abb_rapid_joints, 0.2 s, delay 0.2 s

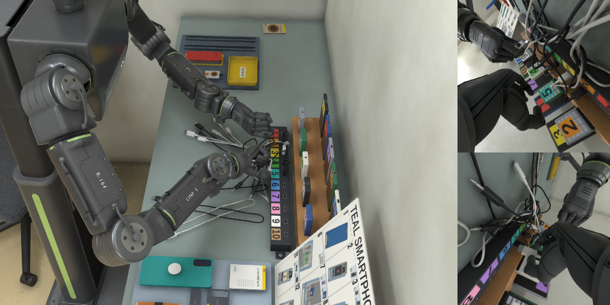R joints 33 39 -71 109 -2 -27 -21, 504 -23 80, 87 5 -48, -6 100 0, 4, tips 14 27 91, 15 49 92, 5 38 53, -8 36 47, -18 35 43. L joints 5 37 -45 114 -48 -26 -6, 503 114 113, 96 23 -14, -23 97 0, 12, tips 14 -22 91, 14 -57 91, 6 -36 62, -8 -34 56, -18 -33 50. Torso joints 794. Base. Camera 492 -991 1109, -7 70 -71, 99 11 0
T_ROB_R: MoveAbsJ [33.2,38.5,-70.8,108.7,-2.3,-26.7,-20.8], vmax, fine, tool0;
T_ROB_R: g_MoveTo 3.5;
T_ROB_R: Set_thumb [14.2,27.2,90.6];
T_ROB_R: Set_index [15.2,48.9,91.8];
T_ROB_R: Set_middle [5.4,37.8,52.7];
T_ROB_R: Set_ring [-8.2,35.9,47.1];
T_ROB_R: Set_little [-18.2,34.8,42.8];
T_ROB_L: MoveAbsJ [4.7,37.3,-44.9,114.2,-48.2,-26.3,-6.4], vmax, fine, tool0;
T_ROB_L: g_MoveTo 12.5;
T_ROB_L: Set_thumb [13.9,-21.6,90.7];
T_ROB_L: Set_index [14.2,-57.2,91.5];
T_ROB_L: Set_middle [5.6,-36.1,62.1];
T_ROB_L: Set_ring [-8.1,-33.5,55.7];
T_ROB_L: Set_little [-18.2,-32.7,49.8];
Set_torso [794.0];
Set_base [0.0,0.0,0.0];

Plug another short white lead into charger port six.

T_ROB_R: MoveAbsJ [34.2,34.8,-69.0,98.3,-5.3,-18.7,-20.9], vmax, fine, tool0;
T_ROB_R: g_MoveTo 0.0;
T_ROB_R: Set_thumb [16.5,44.2,81.6];
T_ROB_R: Set_index [18.3,32.4,81.7];
T_ROB_R: Set_middle [5.4,38.4,52.0];
T_ROB_R: Set_ring [-8.3,35.5,46.7];
T_ROB_R: Set_little [-18.0,34.8,42.8];
T_ROB_L: MoveAbsJ [6.7,33.6,-46.6,110.9,-48.6,-26.2,-7.5], vmax, fine, tool0;
T_ROB_L: g_MoveTo 12.6;
T_ROB_L: Set_thumb [13.8,-21.5,90.7];
T_ROB_L: Set_index [14.0,-57.1,91.5];
T_ROB_L: Set_middle [5.6,-36.1,62.2];
T_ROB_L: Set_ring [-8.2,-34.0,55.6];
T_ROB_L: Set_little [-18.1,-33.1,49.6];
Set_base [-0.1,-0.2,0.0];
